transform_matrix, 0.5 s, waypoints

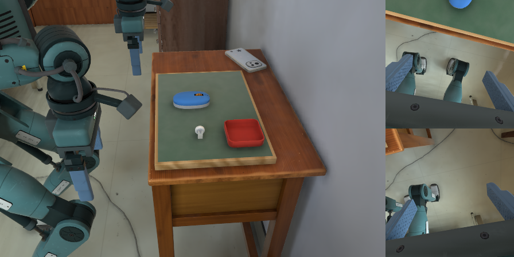R 350 -418 164, 0 0 -100, 0 -100 0, 110. L 416 -37 169, 0 0 -100, 0 -100 0, 110. Base. Camera 484 -837 570, 7 78 -62, 100 -9 0
right matrix: 1.000 0.000 -0.001 0.350 0.000 -1.000 0.001 -0.418 -0.001 -0.001 -1.000 0.164; gripper: 0.110
left matrix: 1.000 0.000 -0.001 0.416 0.000 -1.000 0.001 -0.037 -0.001 -0.001 -1.000 0.169; gripper: 0.110
base: 0.000 0.000 0.000

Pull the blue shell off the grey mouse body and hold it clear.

right matrix: 1.000 0.000 0.000 0.350 0.000 -1.000 0.000 -0.417 0.000 0.000 -1.000 0.164
left matrix: 1.000 0.000 0.000 0.415 0.000 -1.000 0.000 -0.036 0.000 0.000 -1.000 0.170
base: 0.035 -0.044 -0.048
